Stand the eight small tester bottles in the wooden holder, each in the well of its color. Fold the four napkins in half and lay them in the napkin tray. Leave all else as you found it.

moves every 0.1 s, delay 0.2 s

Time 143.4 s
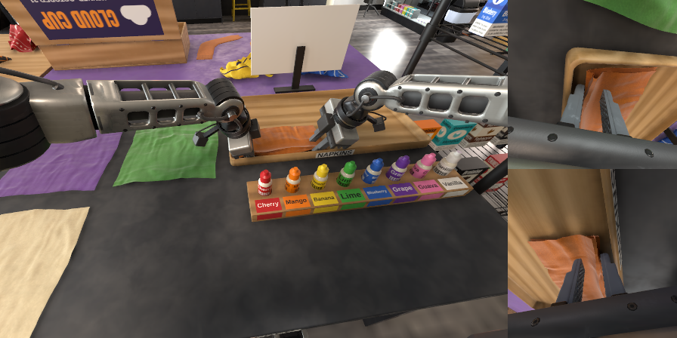C548 R542602367470591530512535407025e604532298 L497602361521591536488466593025e428534301 E492548

hold
R500498500 L500498500
R500497500 L500497500
R500495499 L500495499
R500494499500500500503 L500494499500500500503
R500492498 L500491498
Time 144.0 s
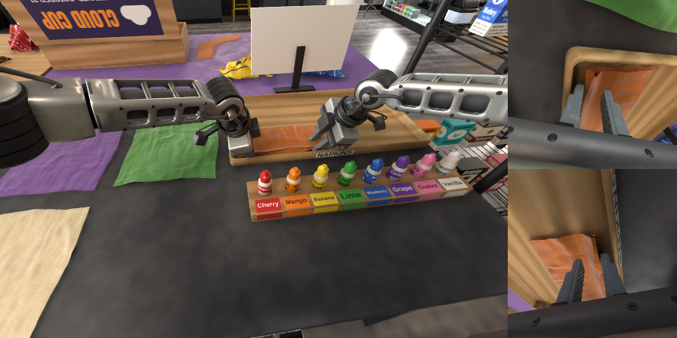C548 R542601367470591530512535407025e604532298 L497601361521591536488466593025e428534301 E492548

R500490497499500500504 L500490498
R501487497 L500487498
R500485498500500500504 L500486498500500500506
R500483498499500499500 L499483498499500499500
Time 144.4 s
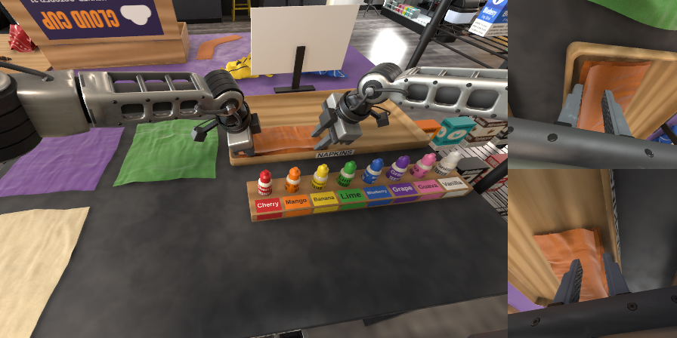C548 R542596366470591529512534407030e605530297 L497596360521591536488466593028e427531301 E492548

R499481499498500499505 L499481498498500499505
R498479499497500500500 L499479499497500500500
R498478499496500500506 L498477499496500500506
R497475500496500499500 L498475499496500499500
